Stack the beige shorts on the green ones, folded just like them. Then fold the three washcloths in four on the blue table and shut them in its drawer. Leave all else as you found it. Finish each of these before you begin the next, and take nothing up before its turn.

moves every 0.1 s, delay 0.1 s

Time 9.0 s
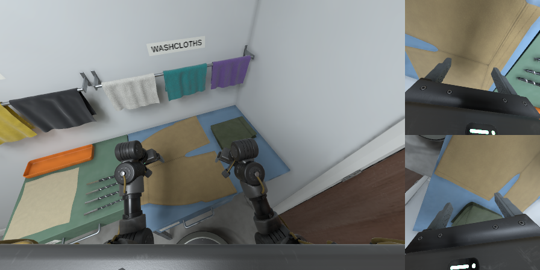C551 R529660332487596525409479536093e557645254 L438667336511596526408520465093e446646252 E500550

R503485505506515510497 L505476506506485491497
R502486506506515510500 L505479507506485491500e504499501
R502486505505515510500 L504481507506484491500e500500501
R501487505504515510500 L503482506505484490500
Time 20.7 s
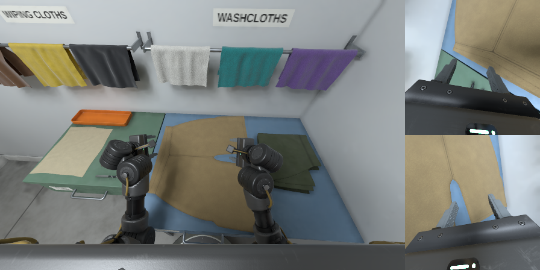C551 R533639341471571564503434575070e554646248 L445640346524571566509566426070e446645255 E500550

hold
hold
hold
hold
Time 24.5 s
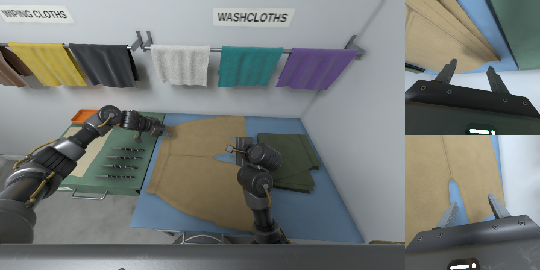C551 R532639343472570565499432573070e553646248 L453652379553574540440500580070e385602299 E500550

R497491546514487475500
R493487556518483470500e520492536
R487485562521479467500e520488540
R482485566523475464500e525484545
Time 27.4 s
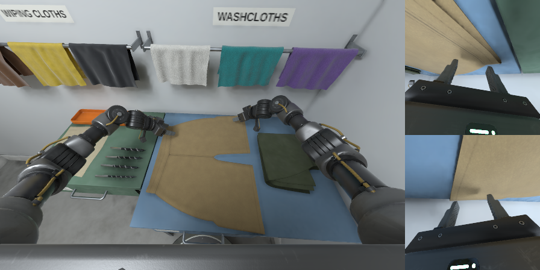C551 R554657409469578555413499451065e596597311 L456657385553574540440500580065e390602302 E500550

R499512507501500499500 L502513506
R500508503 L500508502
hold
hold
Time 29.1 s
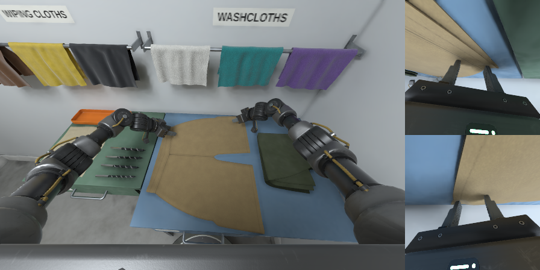C551 R554662412469577556413500451053e589596314 L457662388553574541440499580053e394604304 E500550

R501503500499500499494 L500503499499500500494
hold
hold
hold
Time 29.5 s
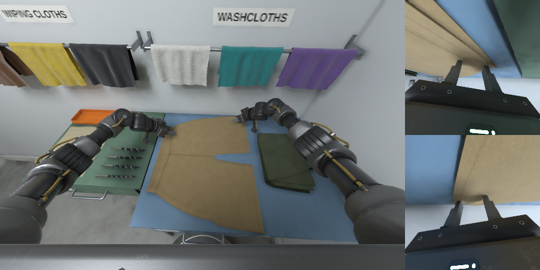C551 R554662412469577555413500451047e589596314 L457662388554574541439499580047e394604304 E500550

R501503501499500500494 L500504500499500500493
hold
hold
R500503500
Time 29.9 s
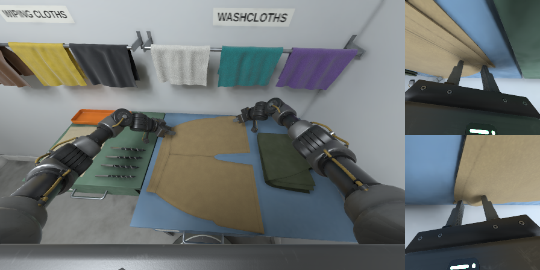C551 R554662412469578555413500451041e589596315 L457662388554574541439500580041e394604304 E500550

R500503500500500500494 L500504499499500501494
hold
hold
hold
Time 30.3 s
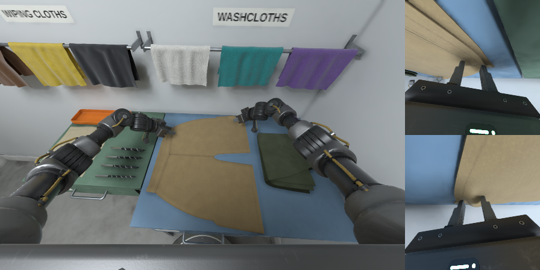C551 R554662412469577555413500451035e589596314 L457662388553574541439499579035e394604304 E500550

R500503500499501500494 L500504500499501500494
hold
hold
R501503500500500499500
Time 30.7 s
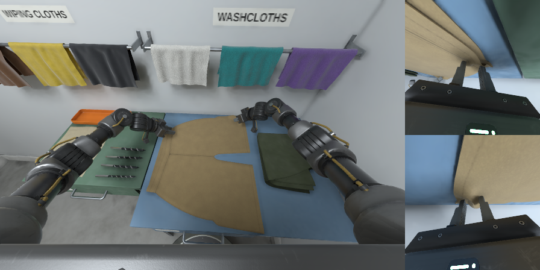C551 R554662412469577555413500452030e589596315 L457662388554574541440500580029e395604304 E500550

R501503500500500499493 L500504499499500500494
hold
R501503501
L500504499499500501500
R501503501499500500494 L500504499499500501493
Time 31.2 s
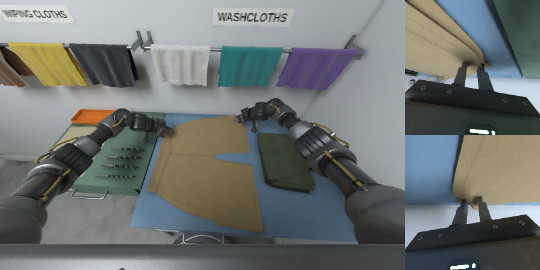C551 R554662412469577555413500451023e589596314 L457662388554574541440500580024e394604304 E500550

hold
hold
hold
R501503500500500500494 L500504500499500500494
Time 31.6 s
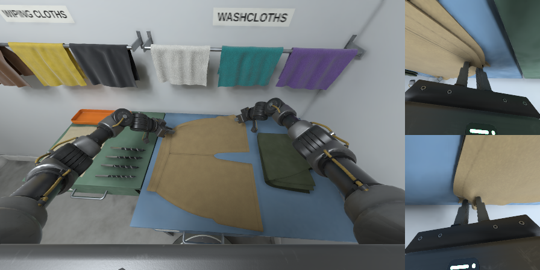C551 R554662412469578555413500451018e589596315 L457662388554574541440500580017e395604304 E500550

hold
hold
hold
R501503501499500499496 L499504500499500501496
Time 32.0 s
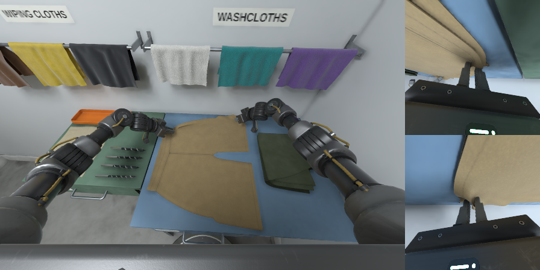C551 R554662412469577555413500451012e589596314 L457662388554574541440500580012e395604304 E500550

hold
R501503501500500499497 L499504499499500501497
R501503500500501500500
R502503500500501500504 L499504499499500501504
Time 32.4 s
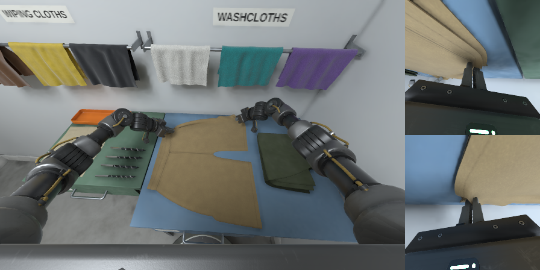C551 R554662412469577555413500451004e589596315 L457662388554574541440500580004e395604304 E500550

hold
hold
R500501501500500500497 L500501501500500500500
hold
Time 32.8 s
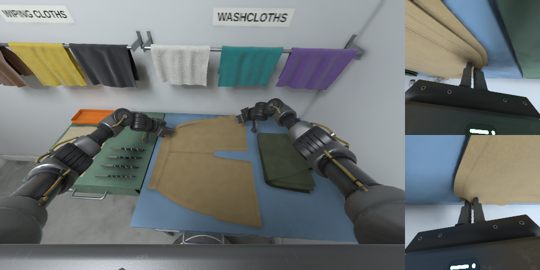C551 R554662412469577556413500451007e589596314 L457662388554574541440500580006e395604304 E500550

hold
hold
R501501500
R501501500500500500504 L500501500500500500497
R501501500500500500495
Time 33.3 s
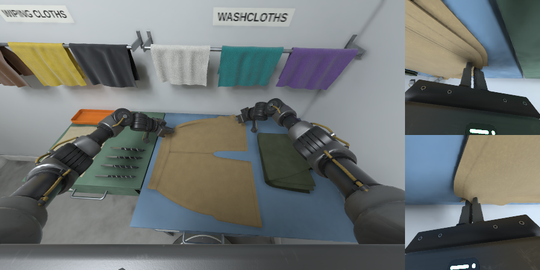C551 R554662412469577556413500451004e589596314 L457662388554574541440500580006e395604304 E500550

R501496499500499499500 L499498499500501501500
R501490498501496498500 L499495498501503502500
R501483495503493496500 L498490497504506503500
R501477491505489495500 L499487496506509503500
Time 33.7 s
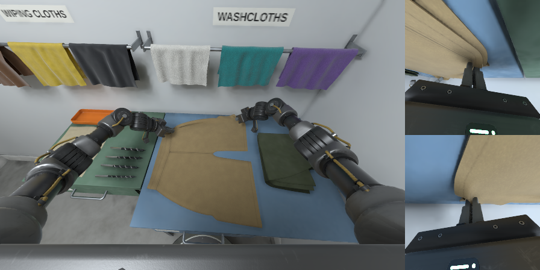C551 R554661411468577555414501449004e591596313 L457661387554574540441499581004e394603303 E500550

R500474488507487494500 L498484495508511504500
R501474488507486494500 L498484494508512504500
R500476487507486494500 L498485494509512504500
R500477487507486494500 L498486494508511504500
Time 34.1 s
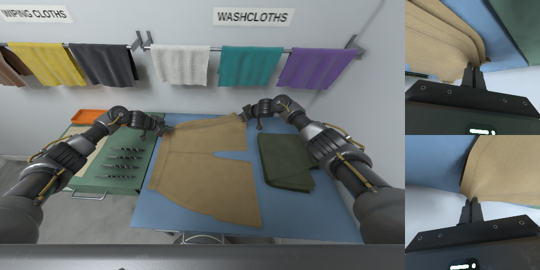C551 R554652408465575556423511437004e599595311 L457656385556573540452489587003e391601303 E500550

R500478486507486494500 L498487493509511504500
R500478485507486494500 L499487492509511505500
R500479484507486493500 L498488491509512505500
R500479484508486493500 L498488491509512505500
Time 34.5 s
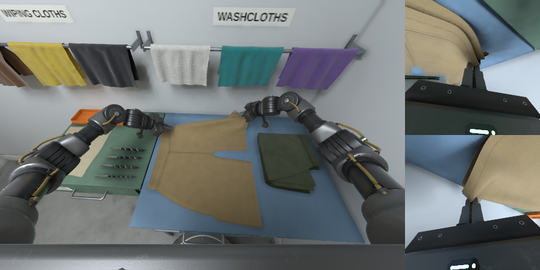C551 R553644402461573556436522426004e607594307 L457652383558571540466477591003e387599301 E500550

R500480484508487493500 L498488491509511504500
R500480484508487494500 L498488491509511504500
R500481484507487494500 L498489491509511504500
R500481484508486493500 L498489491509511505500
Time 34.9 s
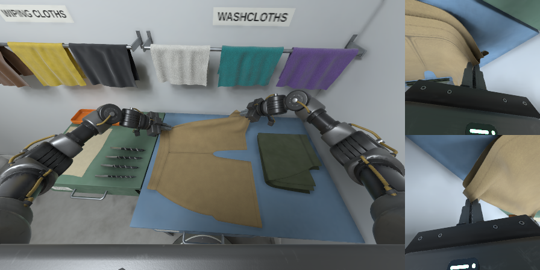C551 R553637396458571556451534420004e614592304 L457647380560570539481465592003e383597300 E500550

R500481484508486493500 L498489491509511505500
R500481483508487493500 L498489491509511505500
R500481483508487493500 L497489491510511505500
R501481483509487493500 L497489491510511504500
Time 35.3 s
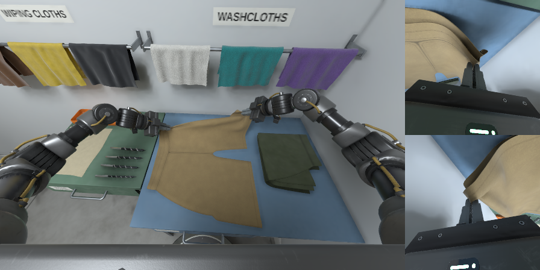C551 R553630390454569555469546417004e620589301 L457644376562569538496454589003e380596298 E500550

R501483486508489494500 L498490492509509504500
R501487489506491496500 L497492494506507503500
R501492494 L498495496504504502500
R501496497 L498497499502502501500
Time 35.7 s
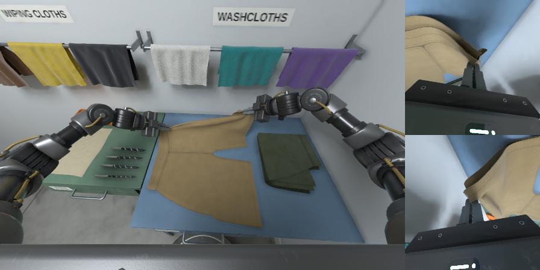C551 R553624385451567555484555418004e624587299 L457640373563567538509445583003e376594297 E500550

R501498500501499499500 L498499500
R501499500
hold
hold
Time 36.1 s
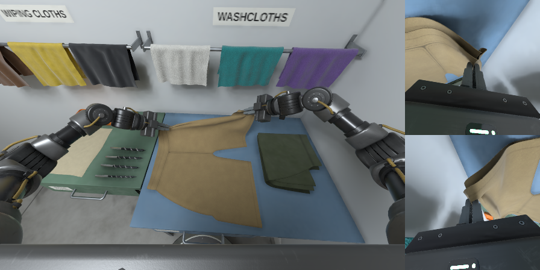C551 R552623384450567555487557419004e625586298 L457640373564567538511443582003e376594296 E500550

hold
hold
hold
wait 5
Re501495501
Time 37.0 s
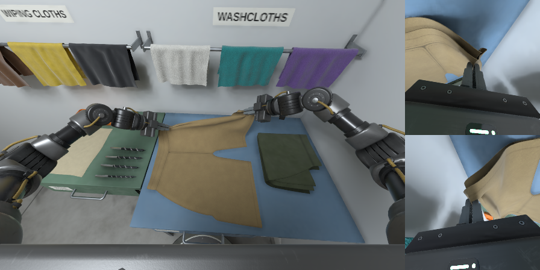C551 R552623384450567555487557419004e625586298 L457640373564567538511443582003e376594296 E500550

Re501493500 L498500500e500495500
Re500493499 Le500493499
Re499494498 Le501492499
Re499493498 Le502492498
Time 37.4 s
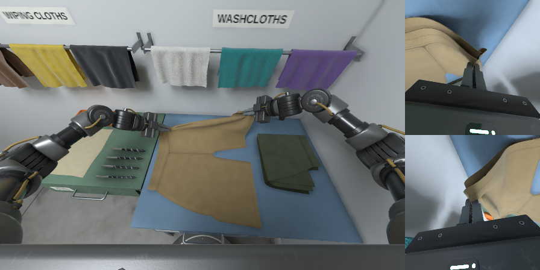C551 R552625384450567555487557419004e625587298 L457642373564567538511443582003e376595296 E500550

R501500500e499492497 Le502491498
Re498490497 Le503490497
Re498490497 Le504489497
Re497488496 Le504487497
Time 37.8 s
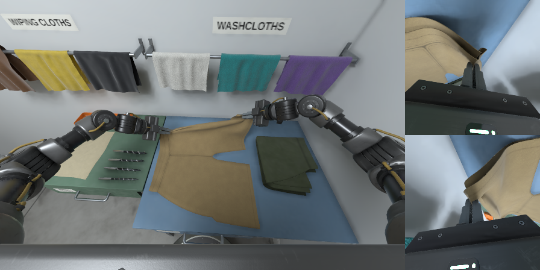C551 R552632384450567555487557419004e625590297 L457648373564567538511443582003e377598295 E500550

Re497488496 Le505486497
Re497487496 Le505485497
Re496487496 Le506485498
Re496486496 Le506485498
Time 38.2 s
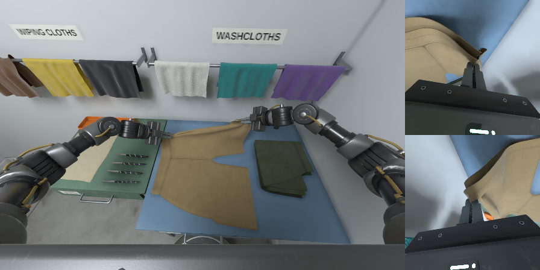C551 R552640384450567555487557419004e623594296 L456657373564567538511443582003e379602295 E500550

Re496486497 Le507485498
Re495486497 Le507485498
Re495486497 Le507485498
Re494486497 Le508485499
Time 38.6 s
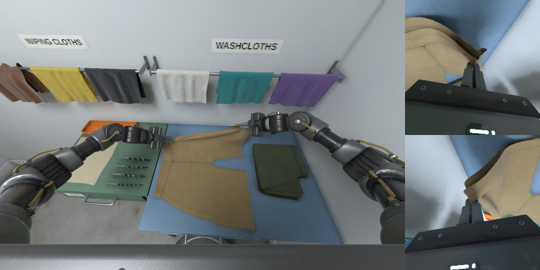C551 R552650384449567555487557419004e622599294 L457666373564567538511443582003e382605294 E500550

Re494486497 Le508485499
Re494487498 Le508486499
Re495488498 Le507487500
Re495489499 Le506488500
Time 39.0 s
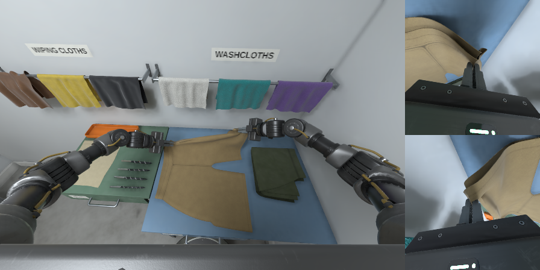C551 R552659384450567555487557419004e619603293 L457675373564567538511443582003e385609294 E500550

Re496491499 L497499501e505490500
Re497492499 Le505491500
Re497493499 Le504493500
R502498500
